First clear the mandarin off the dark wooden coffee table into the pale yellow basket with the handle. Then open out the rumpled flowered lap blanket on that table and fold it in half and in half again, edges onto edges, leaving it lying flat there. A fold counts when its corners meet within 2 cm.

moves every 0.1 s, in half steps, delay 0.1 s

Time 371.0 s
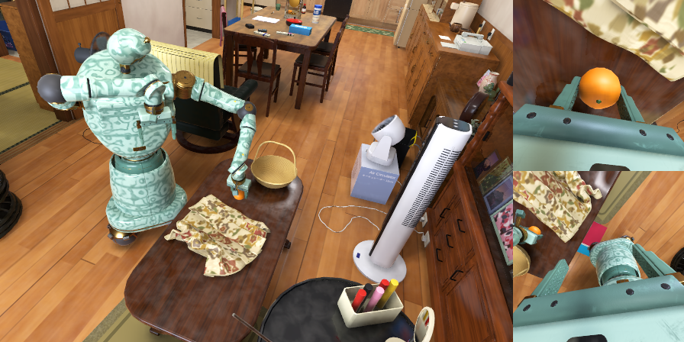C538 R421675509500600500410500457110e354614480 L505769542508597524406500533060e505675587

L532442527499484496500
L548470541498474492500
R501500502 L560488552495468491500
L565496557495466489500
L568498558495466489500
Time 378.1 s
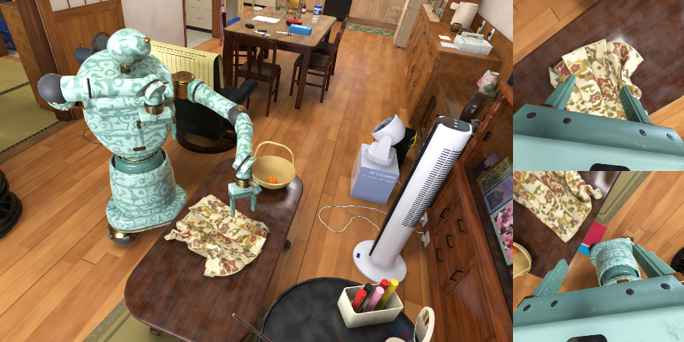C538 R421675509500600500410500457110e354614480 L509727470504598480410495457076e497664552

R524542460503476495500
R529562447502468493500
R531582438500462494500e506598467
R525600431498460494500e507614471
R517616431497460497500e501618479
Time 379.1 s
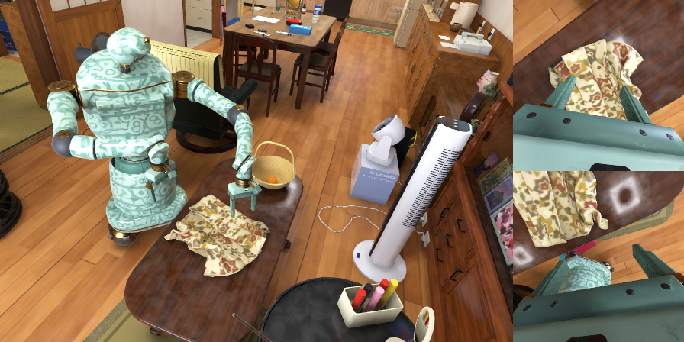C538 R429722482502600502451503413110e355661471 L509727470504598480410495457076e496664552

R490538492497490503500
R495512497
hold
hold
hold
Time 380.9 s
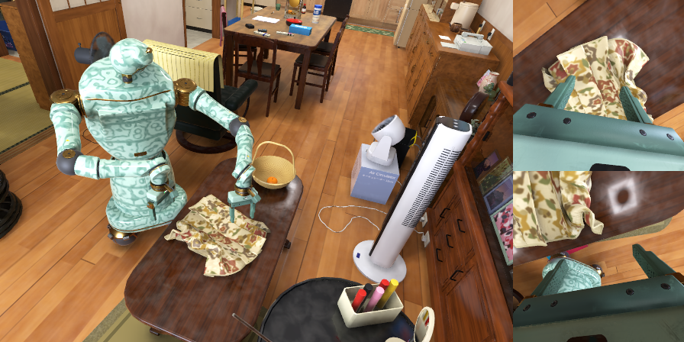C538 R426743479499600501460501409110e355678468 L509739470504598480410495457076e499680552

R501536502e504536478 L501536502e515556502
R500538500e504536478 L499538502e515556502
R501540502e504536478 L500538500e513556501
R501536502e504532478 L500534500e513554501
R498534501e506528478 L499532502e513554501
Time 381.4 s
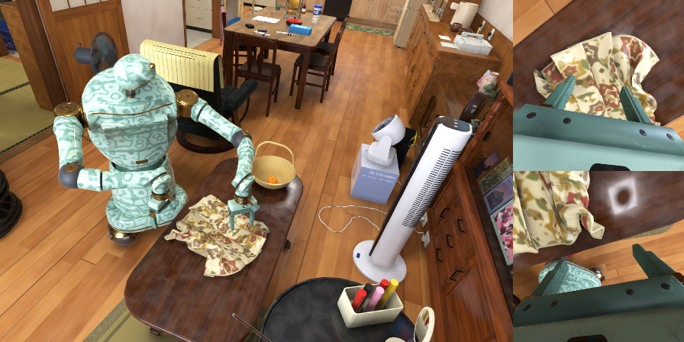C538 R426754479499600501459501409110e356688462 L509750470504598480410495457076e502696553

R498524501e506520476 L500522500498500499500e515548502
R500508500498502499500e505506482 Le511534501
Re502496493
L499494502
hold
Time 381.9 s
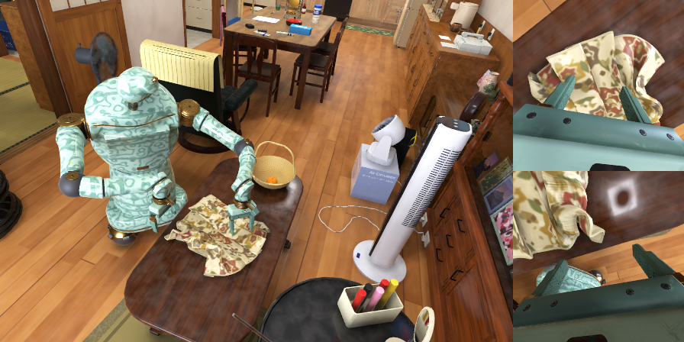C538 R426759479500600500459500409110e357692457 L509755470504598479410495457076e505706553

hold
hold
E490501
E464502
E432504
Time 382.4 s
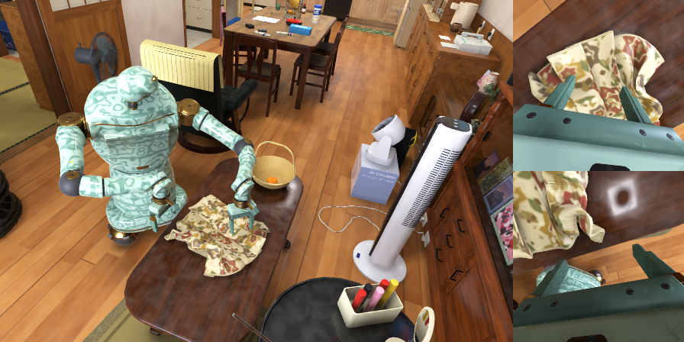C538 R426759479500600500459500409110e357692457 L509755470504598480410495457076e505706553

E408505
E403505
E419504
hold
hold
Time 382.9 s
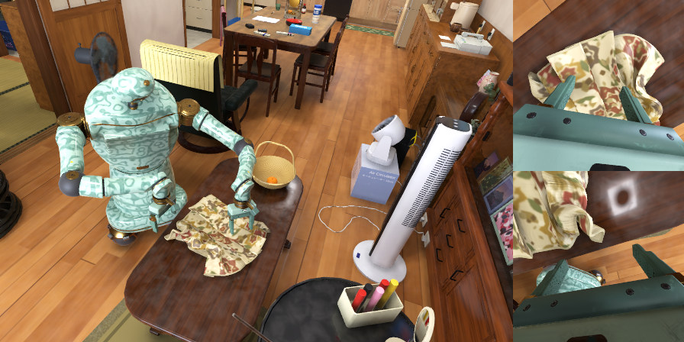C538 R426759479500600500459500409110e357692457 L509755470504598480410495457076e505706553

hold
hold
hold
hold
hold
R499498501500500500460 L485500482497496500494
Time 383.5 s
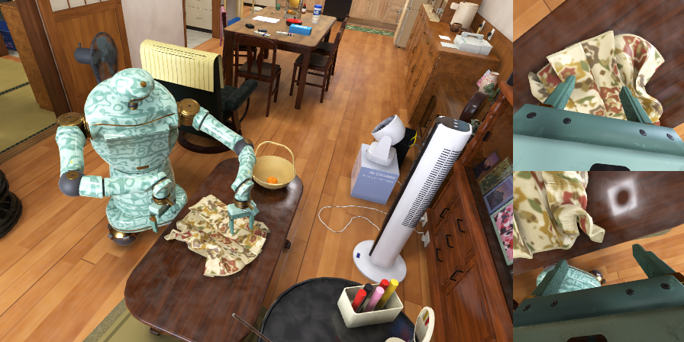C538 R426759479500600500459500409110e357692457 L509755470504598480410495457076e505706553

R499498501500500500460 L468502459494492500500
R500500500500500500462 L454504439491490503500
L447506426489488503500
L441508420487486501500
R499500501 L438508418487484501500
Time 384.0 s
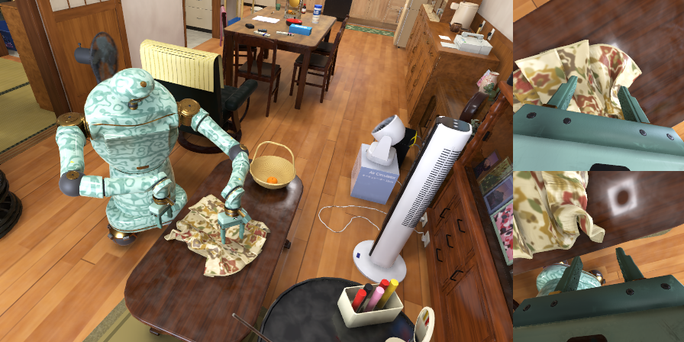C538 R426759479500600500459500409058e358692457 L499757455505596473414490450070e500708543

L438506418487486501500
L440504422487486501500
R499498501501498499500 L451504436490488501500
L462504450492492500500
R501500501500500500500 L479500473494496500500
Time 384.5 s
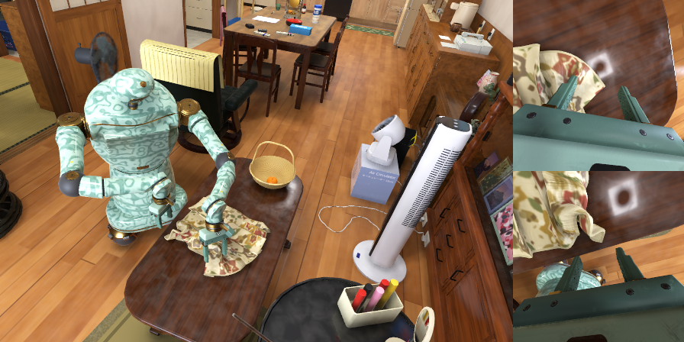C538 R426759479500600501460501408058e357692457 L485759435507594465421484441070e486710527

R501500501
hold
L500498500
hold
R500502500 L499502501
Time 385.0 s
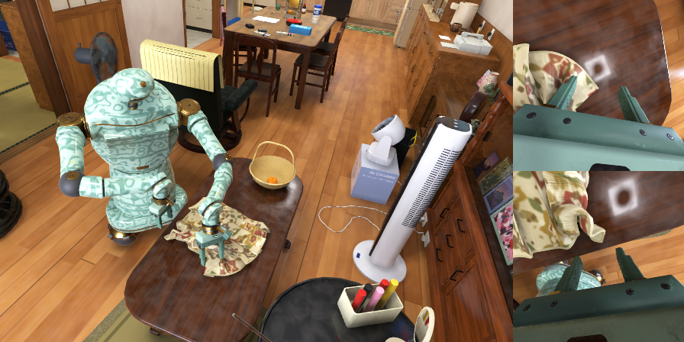C538 R426760479500600500459500409058e357692457 L483759433507593464422483440070e483709525

R501518499500502500500 L496516507504498496500
R503538497500506500500 L491536511510496490500
R506556494500508500500 L486556514514496486500
R509570494500508500500 L483566517516496485500
R507572496499508499500 L486568517514496486500
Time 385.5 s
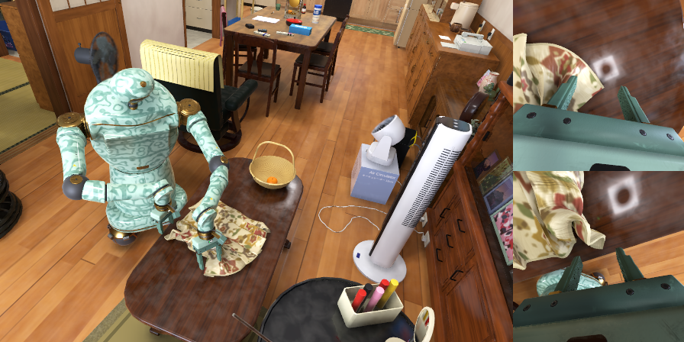C538 R427769478500600501455500410058e358698459 L481769435515595472422494437070e479711523

R504568496499508499500 L487566513511498489500
R503554497 L491554508506498492500
R501542499 L496540507
R500528500 L499526501501500499500
R499518501 L499518501
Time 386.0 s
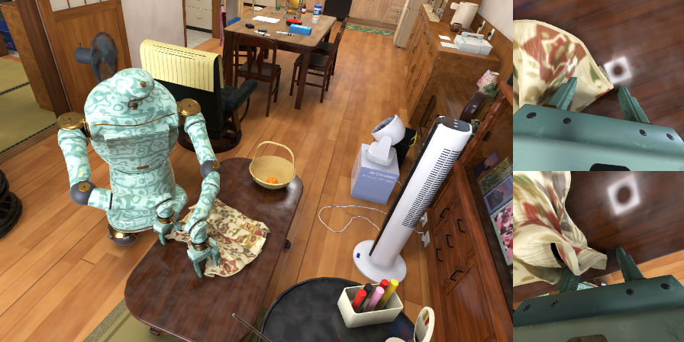C538 R429784477500600501452501412058e360708463 L479783437523595479424504436070e470716520

R499518501 L499518501
hold
hold
hold
hold
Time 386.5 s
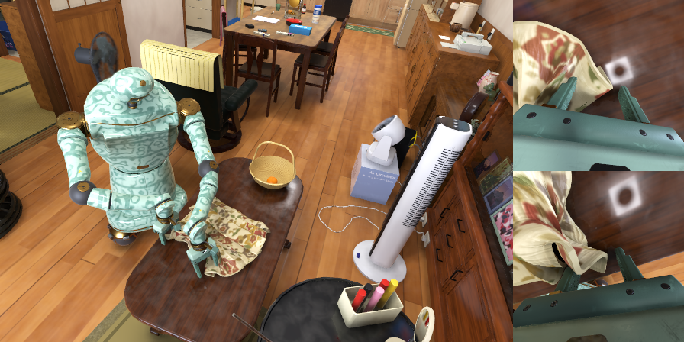C538 R429785477502600501452502412057e359709463 L479783437524595479423506436071e468715518

hold
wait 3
R497512500499500504460 L500514503500500503460
R497508500499500504460 L500508503500500503460
R499506501499500504460 L497508500499500504460
R496508496499500504490 L496510499499500504490
